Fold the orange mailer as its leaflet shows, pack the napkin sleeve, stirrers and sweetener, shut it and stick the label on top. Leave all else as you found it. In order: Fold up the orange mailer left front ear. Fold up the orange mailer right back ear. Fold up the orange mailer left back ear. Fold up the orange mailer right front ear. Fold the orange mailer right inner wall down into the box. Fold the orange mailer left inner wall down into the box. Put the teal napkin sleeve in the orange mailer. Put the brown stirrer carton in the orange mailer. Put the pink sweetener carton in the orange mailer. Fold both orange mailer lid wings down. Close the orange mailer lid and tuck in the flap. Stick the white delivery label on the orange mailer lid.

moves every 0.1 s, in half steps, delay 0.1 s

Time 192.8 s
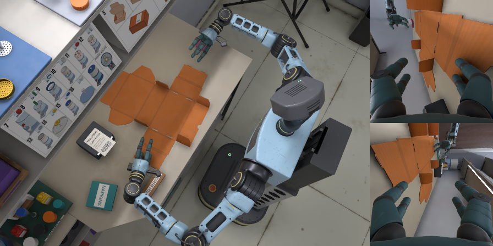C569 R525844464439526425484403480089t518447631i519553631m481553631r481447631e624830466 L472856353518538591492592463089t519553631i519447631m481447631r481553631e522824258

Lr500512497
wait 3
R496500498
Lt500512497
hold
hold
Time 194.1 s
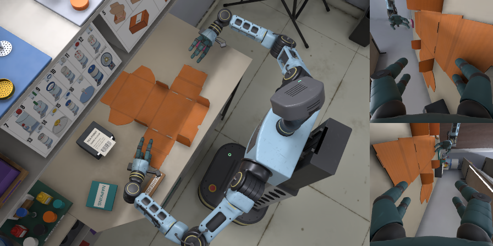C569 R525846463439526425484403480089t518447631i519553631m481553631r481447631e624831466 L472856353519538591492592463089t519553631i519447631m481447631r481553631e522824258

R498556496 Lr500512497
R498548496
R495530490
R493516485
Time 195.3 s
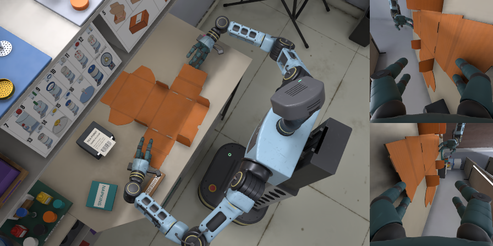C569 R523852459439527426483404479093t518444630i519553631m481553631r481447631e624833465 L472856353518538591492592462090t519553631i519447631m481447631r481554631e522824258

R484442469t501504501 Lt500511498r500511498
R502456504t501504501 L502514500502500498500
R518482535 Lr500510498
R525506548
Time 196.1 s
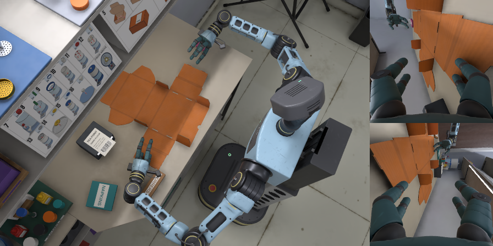C569 R524844461439526425484403480088t519448631i519553631m481553631r481446631e624831466 L472856353518538591492592462089t519553632i519447631m481447631r481553632e522824258

Lt500512497
hold
R498498494502500498500t500506500i500495500m500495500r500505500 L504508502t500502499i500506500m500506500r500502499
R486488471508496495500t500512500i500489500m500489500r500511500e497486508 L504496502t500491499i500512500m500512500r500491499
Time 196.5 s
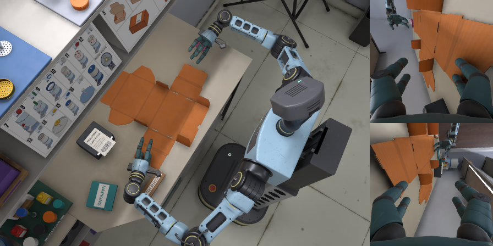C569 R524844462439526425484403480089t519447631i519553631m481553631r481446631e624831466 L472856353518538591492592462089t519553632i519447631m481447631r481553632e522824258

R474478440517492489500t500512500i500489500m500489500r500511500 L510480503502500496500t500490500i500512500m500512500r500490500
R462486409523490484500t500511500i500489500m500489500r500511500 L538464501501502482500t500488500i500512500m500512500r500489500e503472480
R455504387527488482500t500512500i500489500m500489500r500511500 L574460497500504466500t500488500i500510500m500510500r500488500
R450520376529488480500t500512500i500489500m500489500r500511500 L608470499499504454500t500494500i500505500m500505500r500490500
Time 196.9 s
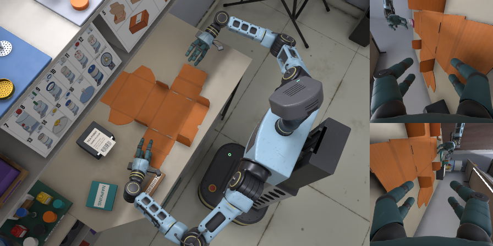C569 R520842455442534426480406473065t519460631i519542631m481542631r481457631e624828467 L473855353519538591495593463067t519542631i519459631m481459631r481543631e523823257

R446526372531486480500t500512500i500488500m500488500r500512500 L628482501500506446500t500495500i500504500m500504500r500495500
R445522370534486478500t500511500i500488500m500488500r500512500 L636484503500506440500t500499500i500502500m500502500r500499500
R445516368534486478500t500506500i500488500m500488500r500512500 L640482501500506436500t500489498i500516497m500516497r500486497e524464468
R443512366536486478500t500504500i500494500m500494500r500506500 L642476500498506436500t500499500i500501500m500501500r500499500e528472470
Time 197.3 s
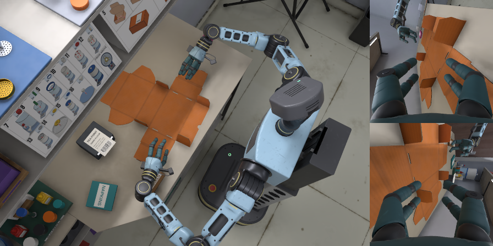C569 R513846435453552429473414456037t519475631i519529631m481529631r481471631e615829466 L491851354530531590518591463053t519535631i519465631m481465631r481535631e526816251

R445514366536486478500t500501500i500498500m500498500 L642476502498508438500t500501500i500498500m500498500r500501500e532488474
R445522368534486478500t500505498i500494498m500494498r500506498 L633492513500508442500r500504501e539532485
R446530372531488480500t500501500i500498500m500498500r500503500 L620514528499506450500e544574501
R452542383525490484500i500499500m500499500r500502500 L591536546500504464500e539600519
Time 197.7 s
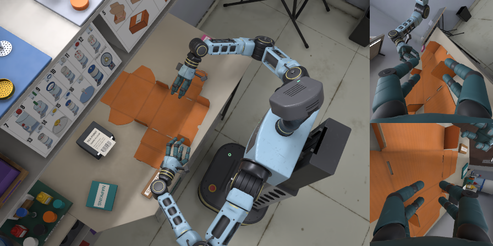C569 R505849414465569437468428439026t519480631i519522631m481522631r481478631e597828462 L512848356541519589546580462049t519533631i519468631m481468631r481533631e531813246

R457550395519494489500 L562546556
R464558409510496495500 L537536549
R469562426 L520522531
R479548449
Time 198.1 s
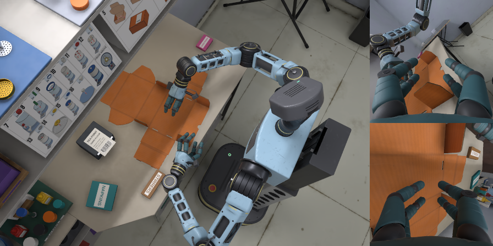C569 R498856396474579444466438429024t519480631i519520631m481520631r481480631e583827453 L524853363545511589558572462050t519533631i519467631m481467631r481533631e536827250

hold
hold
L502500500500500500500
hold
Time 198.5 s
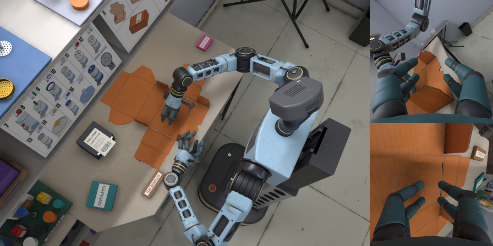C569 R495862390474579445466439428024t519480631i519520631m481520631r481480631e580829449 L525854365545511589558572462050t519533631i519467631m481467631r481533631e536829251

hold
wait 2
R506498502
hold
hold
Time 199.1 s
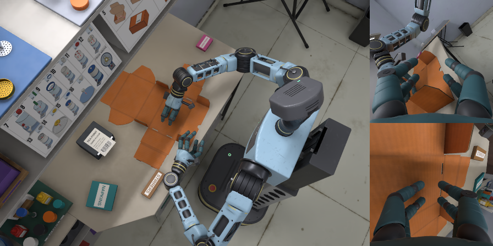C569 R495863390474579445466439429024t519480631i519520631m481520631r481480631e580830449 L525855365545511589558572462050t519533631i519467631m481467631r481533631e536829251

hold
hold
R504508500 L500500502
R504518500 L498502504
R506526500 L496502506
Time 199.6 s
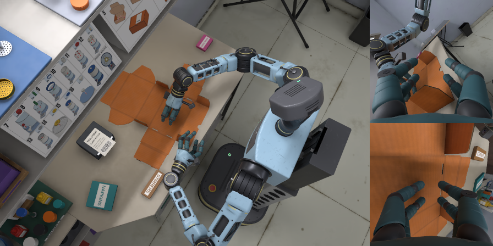C569 R495863390474579445466439429024t519480631i519520631m481520631r481480631e580830449 L524855365545511589558572462050t519533631i519467631m481467631r481533631e536829251

R506526500 L494504506
R504518500 L487502509
Rt500498500 L479500513498500498500
Rt500495501r500496501 L471488516495498492500
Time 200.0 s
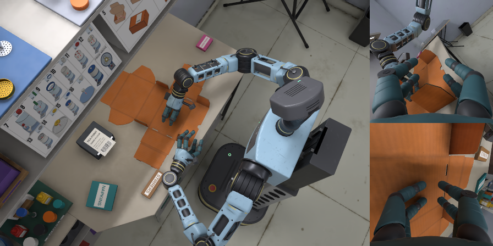C569 R496866390473579445466439429021t519484630i519520631m481520631r481483630e581831449 L523855366545511589558572462050t519533631i519467631m481467631r481533631e535830253

Rr500494502 L467476518489498485500
Rt499493502r500493502 L465466520483498479500
Rt499492502r500492502 L460462521480498473500
Rt500491503r500491503 L452462525478496468500
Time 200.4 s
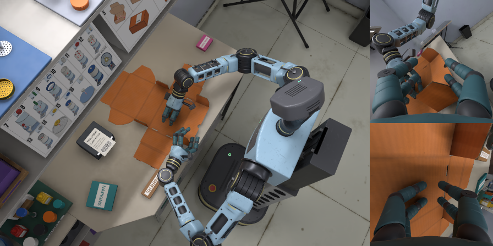C569 R496866390473579445466439428020t518484629i519520631m481520631r481484630e581831449 L518852368546512588564564458050t519533631i519467631m481467631r481536631e532831255

Rt500490503r500490503 L444464528478492466500r500495499
Rt500489503r500490503 L436470532476488464500
Rr500489503 L431478535476488462500r500492499
Rt501488503 L427488535476488464500r500491499
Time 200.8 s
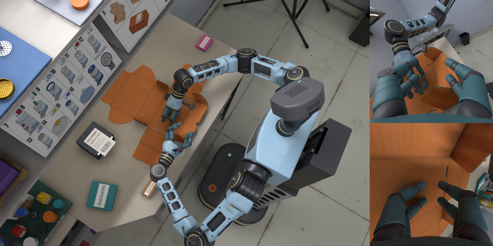C569 R496866390473579445466439429021t518483630i519520631m481520631r481483630e581831449 L510847372545514588576545454050t519533631i519467631m481467631r481538631e526831259

Rt501488503r500488503 L427498535478488464500r500491500
Rt501487503 L432508533482488469500r500491500e469506542
Rt501487503r500488503 L436518530484488473500r500492500
Rt501486503r500487503 L444524528488490477500r500493500
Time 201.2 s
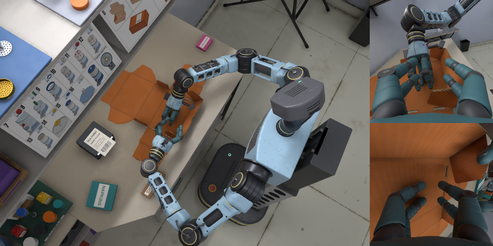C569 R496865390473579445467438429022t518482630i519520631m481520631r481482631e581831449 L499845377542515589586523455050t519533631i519467631m481467631r481532631e521832266

L452526523489494479500
Rt501486503r500486503 L471510516r500498500
Rt501485503r500486502 L487492507496498494500r500501500
L500472502r500504501
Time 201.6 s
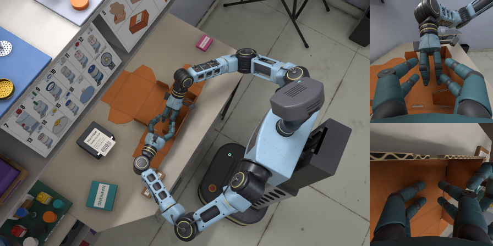C569 R496865390473579445467438429022t518482631i519520631m481520631r481482631e581831449 L492848380542516590590510457050t519533631i519467631m481467631r481527630e517833272

Rt501484503r500485502 L498462502500498498500r500504501
L475464514497496486500r500503500
Rt501484503r500485503 L446474530490492469500r500503500
L423486541483486453500
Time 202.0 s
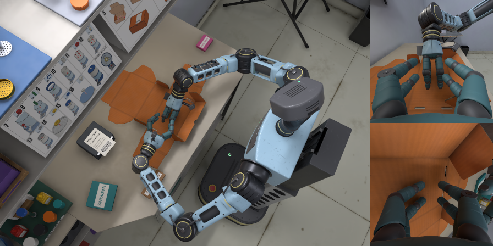C569 R496865390473579444467438429023t518481631i519520631m481520631r481481631e581831449 L490843381541516590591506458050t519533631i519467631m481467631r481531631e516831271

Rt501484502 L411492546478484442500
Rt501483502r500485502 L405496548476482436500
L405496548474480432500e462480586
L406500552474480432500
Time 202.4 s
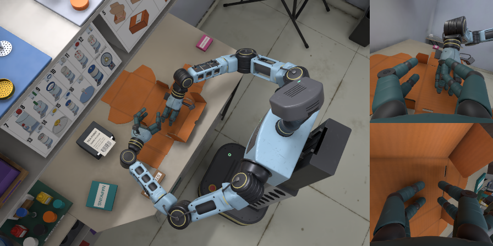C569 R495865390473579445467438429024t519480631i519520631m481520631r481480631e581831449 L475841387538512592590474466050t519533631i519467631m481467631r481532631e511831282

Rr500485503 L412504554474480432500
L429524549474480436500
Rt501483503 L447546541476482442500
L470572524483486459500
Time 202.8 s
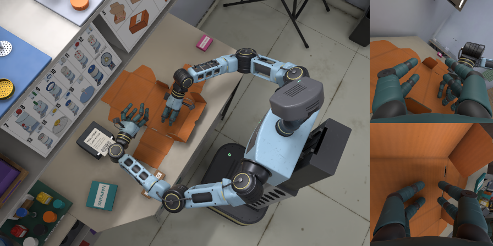C569 R495865390473579444467438429024t519480631i519520631m481520631r481480631e581831449 L462843394533511594577439479050t519533631i519467631m481467631r481532631e505828297

L491582511
L502568504
hold
hold
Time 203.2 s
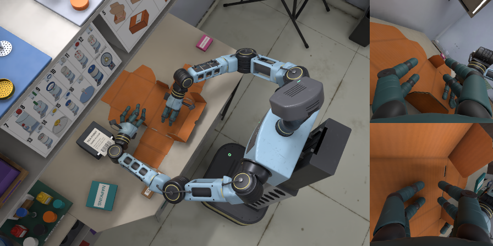C569 R495865390473579444467438429025t519480631i519520631m481520631r481479631e581831449 L459854396531511595568428486050t519533631i519467631m481467631r481532631e506829306

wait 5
L502500502
hold
hold
hold
Rt501483503 L510500503500502500500
L520498501500504500500
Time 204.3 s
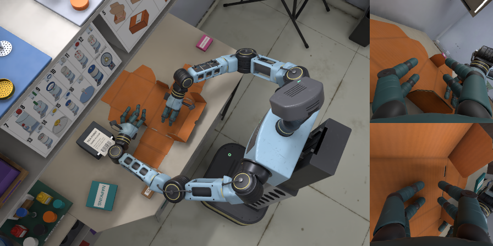C569 R495865390473579444467438429025t519480631i519520631m481520631r481479631e581831449 L459855396530511595568428487050t519533631i519467631m481467631r481532631e506830306

L528488496501506508500
L535476490505504516500
L539466485506504526500
L545462481508504533500m500503500
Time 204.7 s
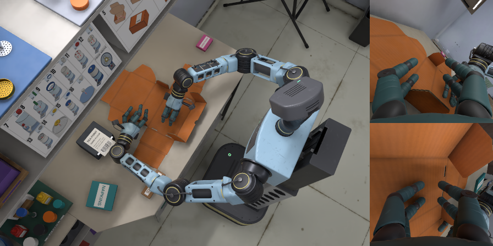C569 R495865390473579444467438429025t519480631i519520631m481520631r481479631e581831449 L462854396532512594571431485050t519533631i519467631m481464631r481532631e507831302

L554462476510508535500
L560464470512514535500m500506500
L564470466512518535500m500508500
L569478463512522535500m500509500
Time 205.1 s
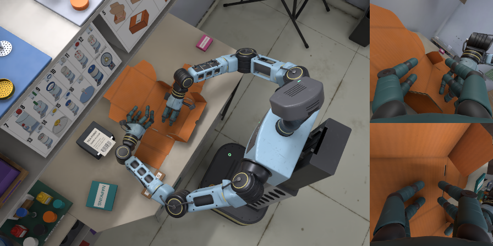C569 R496865390474579444466438429025t519479631i519520631m481520631r481479631e581831449 L469848393533513594582446479050t519533631i519467631m481462631r481532631e509832292

L571486461510522529500m500510500
L569496461509522523500
Rt500483502 L565504462507522515500m500508500
L558512466505520508500m500507500
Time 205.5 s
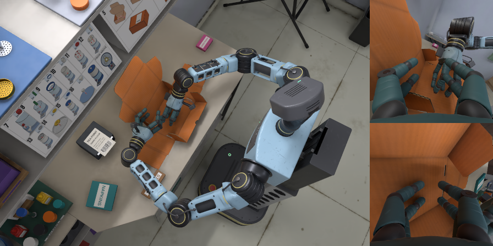C569 R496865390474579444467438429025t519479631i519520631m481520631r481479631e581831449 L479845387540515590587463467050t519533631i519467631m481467631r481533631e511832283

Rt499483502 L550518471504514504500
L544520477502510502500m500503500
L531520484m500502500
Lm500501500
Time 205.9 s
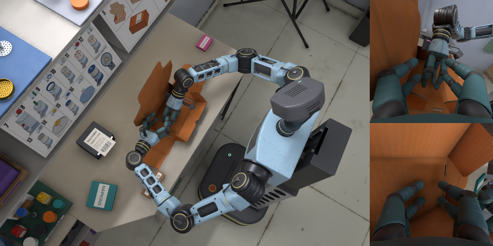C569 R496865390473579444467438429025t519479631i519520631m481520631r481479631e581831449 L488846382547516587586470459049t519533631i519467631m481471631r481533631e513832278

Lm500499500
hold
Lm500498499
Li500498501m500497500
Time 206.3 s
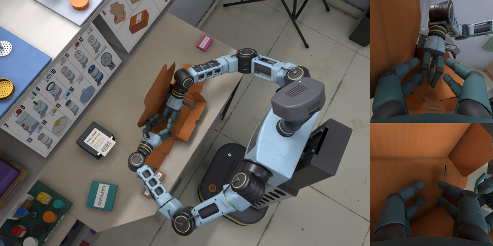C569 R496865390473579444467438429025t519479631i519520631m481520631r481479631e581831449 L490846381548516586586471458049t519533631i519468631m481471631r481533631e514833277

R502512504 Lm500496500
R505480510r500486502 Lm500495500
R513446511 Li500499500
R536428496t499486502e512476529 Lm500494500
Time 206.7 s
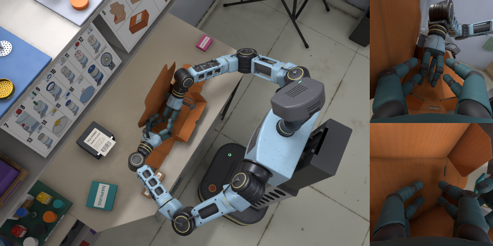C569 R496864390474579445466439429031t518473632i519520631m481520631r481474632e581831449 L490846381548516586586471458050t519533631i519466632m481471631r481533631e514833277

R560426470t500507499i500495499m500495499r500509498
R582446441t500523495i500484495m500484495r500527493 Lm500492500
R593466424t501505498i500501500m500501500r500508498
R600482415t500504499i500503501m500503501r500503499 Li500500499m500491500
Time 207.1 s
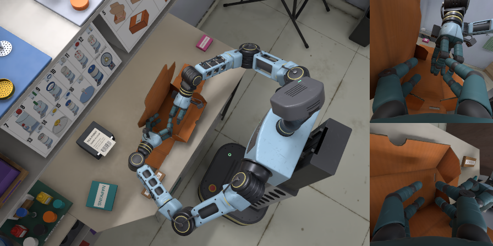C569 R505853386473579445466439429017t518479631i519512629m481512629r481483630e583828453 L490846381548516586586471458051t519533631i519466632m481470631r481533631e514833277

R602488409i500509502m500509502r500495501 Lm500491501
R602494409t500503500i500505501m500505501r500498501
R596502412 Lm500491501
R575532433
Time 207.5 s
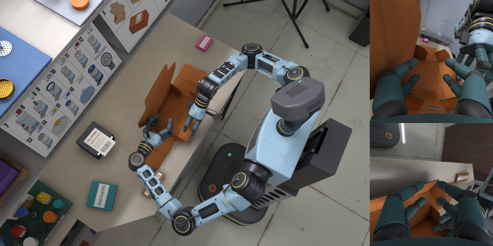C569 R522851372473579445466439428025t518479631i519520631m481520631r481480631e587830455 L490846381548516586586471458050t519533631i519467631m481468631r481533631e514832277

R547556457 Lm500492500
R513554485
R490532503
R471502516
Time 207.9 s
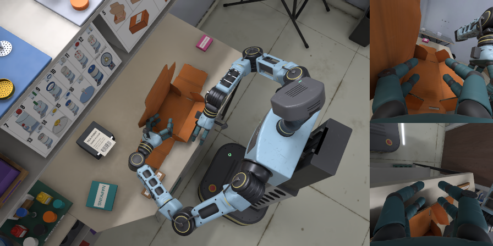C569 R529858366473579445466439429025t518479631i519520631m481520631r481479631e590834453 L490846381548516586586471458050t519533631i519467631m481467631r481533631e514832277

R461480519
R456470521
R456472521
R456480523
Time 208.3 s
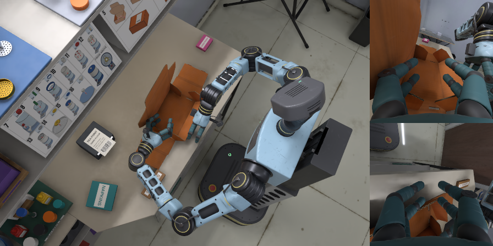C569 R523855368474579445466439429025t518479631i519520631m481520631r481479631e588833453 L490846381548516586586471458050t519533631i519467631m481467631r481533631e514832277

R458486523 Lm500492499
R458490521 Li500498501
R463494520 L498514502500500496500
R471498514 L498516500506500504500m500492500
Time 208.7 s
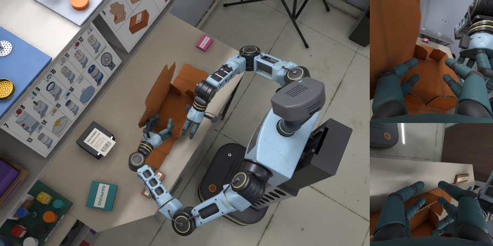C569 R517853371474579445466439429025t518479631i519520631m481520631r481480631e585831452 L491846381548516586586471458051t519533631i519466631m481467631r481533631e514833277

L500520498511500515500
L502524498514500523500i500501500
L504526496516498527500
L504526496516498527500
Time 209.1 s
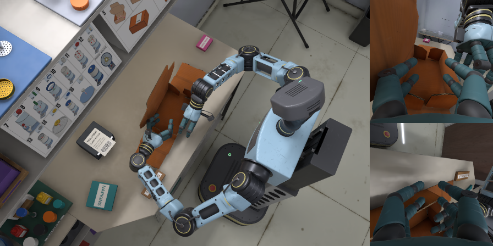C569 R514852373474579445466439429025t518479631i519520631m481520631r481479631e584830452 L491847381546517587589483457051t519533631i519466632m481466631r481533631e515833276

R502500498 L504526496516498525500
R520492495 L502520498513498517500m500495500
R540482495498500502500 L500516498507500509500m500497500
R553464520492502505500 Lr500501500
